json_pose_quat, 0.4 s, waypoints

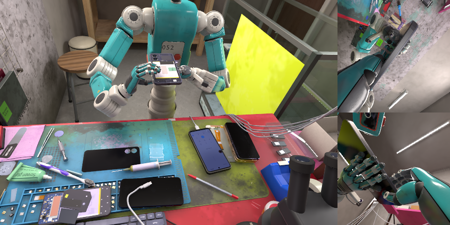R 366 -101 971, 1 100 7, -14 -7 99, 21, tips 10 15 82, 14 46 83, 3 46 83, -8 47 80, -18 48 72. L 331 -66 1001, 0 -47 88, 0 88 47, 20, tips 37 -69 49, 18 -96 63, 2 -101 67, -12 -96 64, -27 -81 57. Camera 834 -178 1273, -71 19 -68, 16 98 10
{"right": {"position": [0.366, -0.101, 0.971], "rotation": [0.057, -0.044, 0.681, 0.729], "gripper": 0.021, "thumb": [0.010, 0.015, 0.082], "index": [0.014, 0.046, 0.083], "middle": [0.003, 0.046, 0.083], "ring": [-0.008, 0.047, 0.080], "little": [-0.018, 0.048, 0.072]}, "left": {"position": [0.331, -0.066, 1.001], "rotation": [0.970, 0.243, -0.002, -0.002], "gripper": 0.020, "thumb": [0.037, -0.069, 0.049], "index": [0.018, -0.096, 0.063], "middle": [0.002, -0.101, 0.067], "ring": [-0.012, -0.096, 0.064], "little": [-0.027, -0.081, 0.057]}}

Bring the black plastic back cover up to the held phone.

{"right": {"position": [0.367, -0.144, 0.971], "ring": [-0.008, 0.046, 0.080], "little": [-0.018, 0.048, 0.073]}, "left": {"position": [0.331, -0.067, 1.002], "thumb": [0.037, -0.069, 0.050], "middle": [0.003, -0.101, 0.068], "ring": [-0.012, -0.095, 0.065], "little": [-0.027, -0.083, 0.053]}}
